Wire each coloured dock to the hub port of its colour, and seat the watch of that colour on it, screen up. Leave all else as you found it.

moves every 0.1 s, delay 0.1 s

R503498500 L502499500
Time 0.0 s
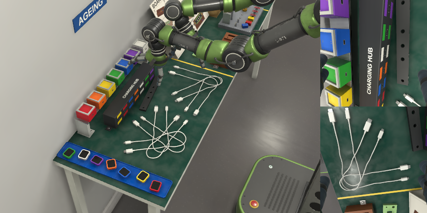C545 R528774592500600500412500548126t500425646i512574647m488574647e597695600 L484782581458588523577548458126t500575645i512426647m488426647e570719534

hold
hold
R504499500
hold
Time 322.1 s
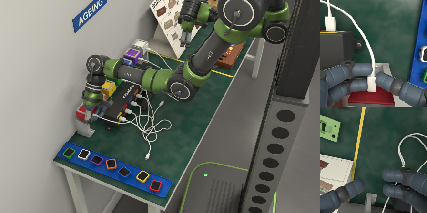C545 R528777626492600501488500401022t500480630i512519631m488519631e613727584 L438793526503600502452503412003t500510628i512490630m488488630e520723503

hold
L486496507
hold
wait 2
L495496503
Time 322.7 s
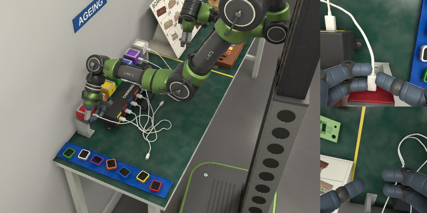C545 R528777626492600501488500401022t500480630i512519631m488519631e613727584 L437793526503600502452503412003t500510628i512490630m488488630e520723503

L502496500
L503496500t500488490i500510493m500511493
Lt500500498i500499498m500501498
Lt500509501i500491500m500494500
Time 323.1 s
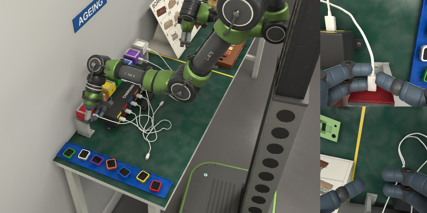C545 R527778626492600501488500401022t500480630i512519631m488519631e612727584 L438793526502600503452503413004t500510628i512491630m488488631e522724502

Lt500510501i500490500m500492500
Lt500510501i500490501m500492500
Lt500505501i500496501m500494500
L501500499t500501500m500498500
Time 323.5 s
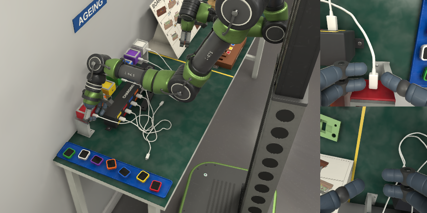C545 R528778626492600501488500401022t500480630i512519631m488519631e613726584 L438792526501600502452503413023t500520629i512481630m488481630e522724502

Lm500501500
hold
hold
hold
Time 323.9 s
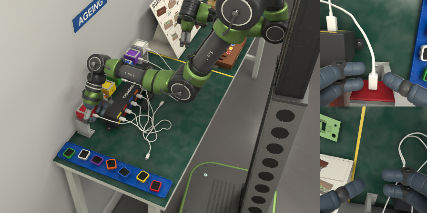C545 R527778626492600501488500401022t500480630i512519631m488519631e613726584 L438792526502600502452503413023t500521629i512481631m488481630e522724502

L503494499500499500500
L504489498
L506483498
L508479497500503500500
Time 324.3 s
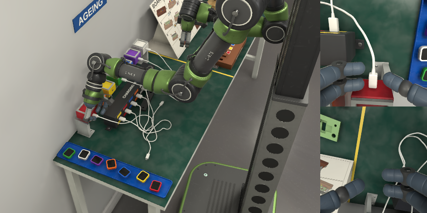C545 R528778626492600501488500401022t500480630i512519631m488519631e613726584 L439789525502600502452503412023t500521629i512481631m488481630e523724501

L515474497500514500500t500497499i500503499m500502500
L522472497499526501500t500498500i500502500
L533478497499536501500t500496498i500503499m500503499
L541486497500542501500t500500501i500500501m500500501
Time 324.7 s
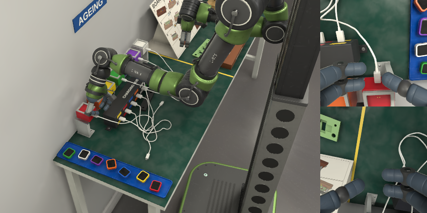C545 R528778626492600501488500401022t500480630i512519631m488519631e613726584 L447781525502600501429502430018t500518628i512483630m488483630e533728497

L548493497500546501500i500500501
L552497497500547501500t500501501i500500501
L553499498500546501500
L552501499500544501500i500500499m500500499
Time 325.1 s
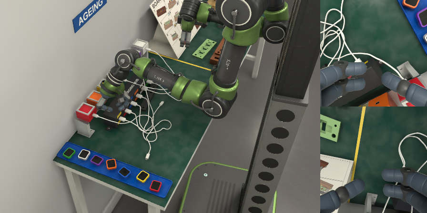C545 R528778626492600501488500401022t500480630i512519631m488519631e613727584 L463780524501600500403501476019t500518629i512483631m488482631e552731487

L549506501500541501500
L547512504500538501500
L544519506501535500500
L540523506501531500500
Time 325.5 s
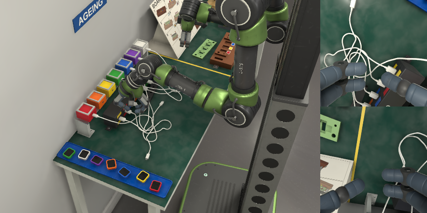C545 R528778626492600501488500401022t500480630i512519631m488519631e612727584 L479784525500600500402500520019t500518629i512483630m488482630e568730478

L528519504501521500500
hold
hold
hold
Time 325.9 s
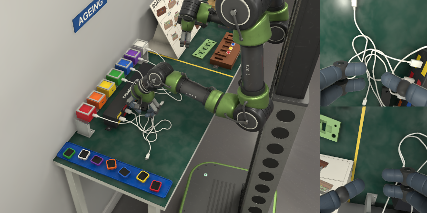C545 R528777626492600501488500401022t500480630i512519631m488519631e613727584 L484788526500600500406500533019t500518629i512483630m488482630e573729474

L501500500500500500500
hold
hold
L507501515500501500500
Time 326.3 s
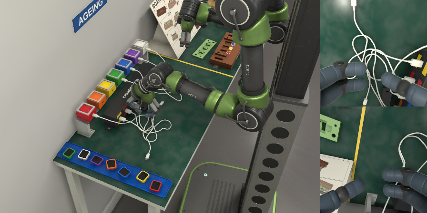C545 R528778626492600501488500401022t500480630i512519631m488519631e613727584 L484788526500600500406500533019t500518629i512483630m488482630e573728474

L514502532500502501500
L521503550501504501500
L525503559501505502500
L527503565501506502500
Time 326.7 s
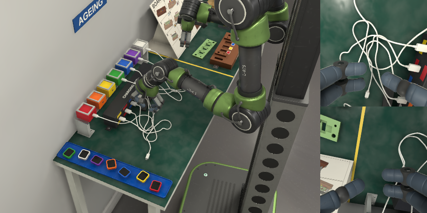C545 R528777626492600501488500401022t500480630i512519631m488519631e613727584 L489789540499600500407499536019t500518629i512483630m488482630e568729473

L528505567501506503500
L527511565502506503500
L526519559502506502500
L520532543502505502500
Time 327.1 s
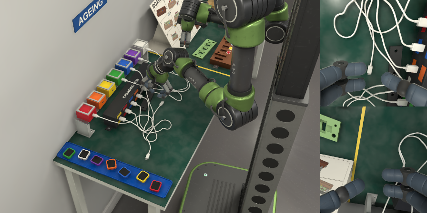C545 R528778626492600501488500401022t500480630i512519631m488519631e613727584 L499793563495600502410495544019t500518629i512483630m488482630e559731478

L512542526502504501500
L506545511501503501500
L502540503
L501527499
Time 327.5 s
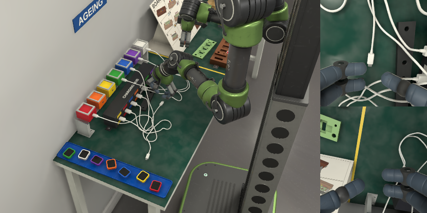C545 R528778626492600501488500401022t500480630i512519631m488519631e613727584 L501806568494600502412494546019t500518629i512483630m488482630e556731483

L501514499501501500500
hold
hold
hold
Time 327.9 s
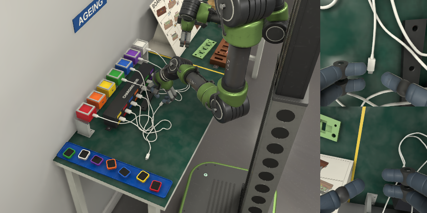C545 R528778626492600501488500401022t500480630i512519631m488519631e613727584 L501810568494600503412493547019t500518629i512483630m488482630e556731483

hold
L500507497500501501500
L499514496500502501500
L500518496
L500517498
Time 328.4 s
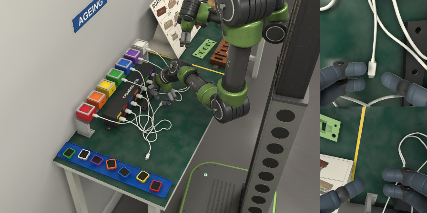C545 R528778626492600501488500401022t500480630i512519631m488519631e613727584 L501813567494600503413493548019t500518629i512483630m488482630e556731484

L500513499500501500500
L501509499
hold
L501502499
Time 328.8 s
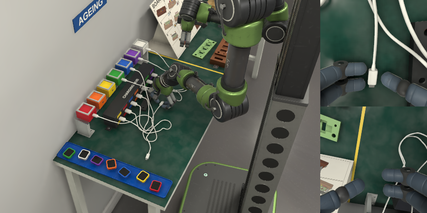C545 R528778626492600501488500401022t500480630i512519631m488519631e613727584 L501817567494600503413493549019t500518629i512483630m488483630e555731485

Lt500496500i500503501m500503501
Lt500495500i500504501m500504501
hold
Lt500495500i500505500m500505500
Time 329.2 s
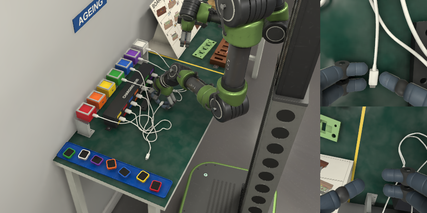C545 R528777626492600501488500401022t500480630i512519631m488519631e613727584 L501817567494600503413493549012t500514629i512485630m488485630e555731484

Lt500495500i500505500m500505500
Lt500495500i500505500
Lt500499500i500500499m500500499
Lt500498498i500502499m500502499
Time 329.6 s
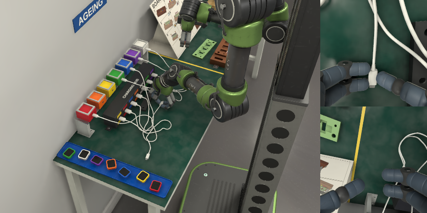C545 R528778626492600501488500401022t500480630i512519631m488519631e613727584 L501817567494600503413493549008t500512630i512487631m488487631e555731485

Li500502498m500502498
Lt500497498i500503499m500503499
hold
hold
L500495499502500499500t500496498i500503499
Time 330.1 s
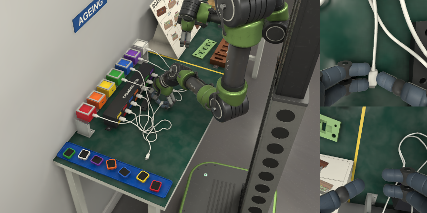C545 R528778626492600501488500401022t500480630i512519631m488519631e613727584 L501817567494600503413493549008t500512629i512487630m488487630e555731485

L500489499504500498500m500503499
L501482501506499496500
L502478502509497495500i500504499
L503474504512495493500
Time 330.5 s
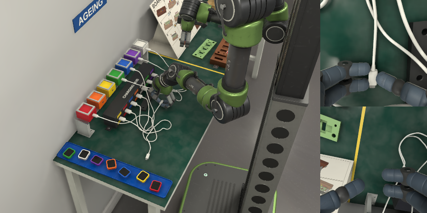C545 R528778626492600501488500401022t500480630i512519631m488519631e613727584 L501813567497600508413493548007t500512629i512487630m488488630e557731482

L504471506513494493500
L504469508513494493500
L504468510512495494500
L503468509511495494500t500498499i500502498m500502499
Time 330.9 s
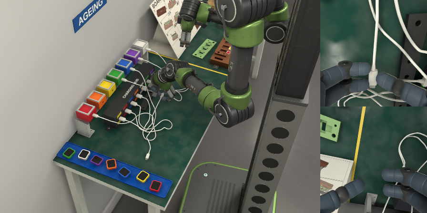C545 R528778626492600501488500401022t500480630i512519631m488519631e613727584 L502804570503598522409494541007t500512629i512488631m488488630e559731478

L502469509510496495500
L502477507507497496500
Li500503499
hold
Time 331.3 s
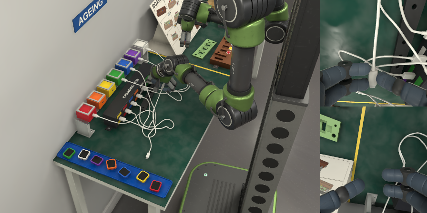C545 R528778626492600501488500401022t500480630i512519631m488519631e613727584 L503795573508594532407495537008t500512629i512487630m488488630e560730476

hold
hold
L497488501502496500500
L493477503503491499500
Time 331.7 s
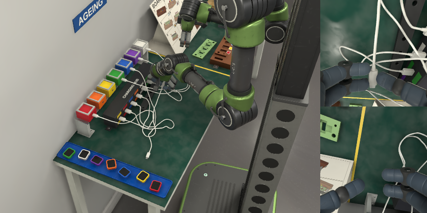C545 R528778626492600501488500401022t500480630i512519631m488519631e613727584 L503794573508594533407495536008t500512629i512488631m488488630e561730476

L487470506504486499500
L483471508503482499500
L480477507502480499500
L478484505501478499500
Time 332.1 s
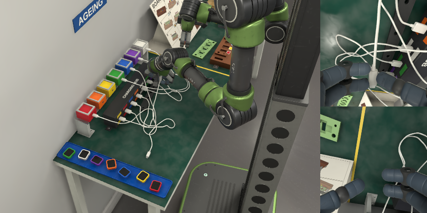C545 R528778626492600501488500401022t500480630i512519631m488519631e613727584 L497784576503593538402495518008t500512629i512488631m488488630e559731478

L476489502500477499500
L474493499500476500500
L473494496500475500500
L473496494500474500500
